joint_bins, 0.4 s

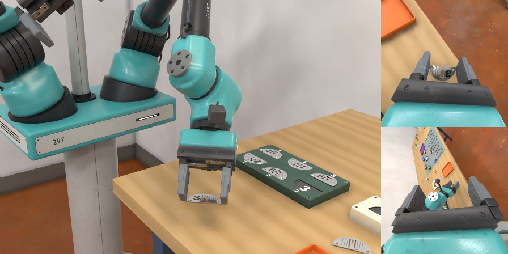R joints -6 2 119 69 -14 140, 552 -285 346, 89 1 -45, -30 -72 -63, 94. L joints -27 60 81 34 4 119, 726 -159 67, 50 -56 -66, -75 -66 -1, 57. Camera 1185 -572 428, -71 60 -37, 64 77 1

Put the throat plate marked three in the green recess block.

128 128 128 128 128 128 255 130 124 137 169 92 113 124
